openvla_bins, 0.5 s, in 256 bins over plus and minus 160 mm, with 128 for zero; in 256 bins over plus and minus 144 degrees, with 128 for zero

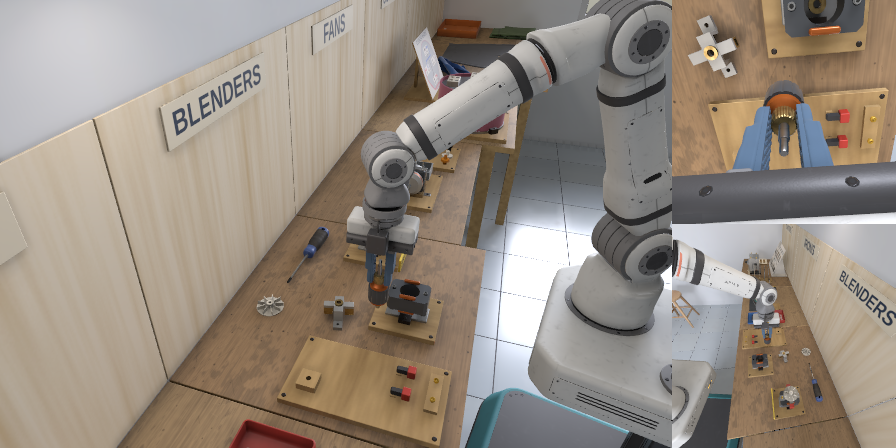R 76 91 847, 0 84 55, 95 18 -26, 19. Camera 695, 0 -84 -55

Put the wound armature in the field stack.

175 104 163 128 128 128 0
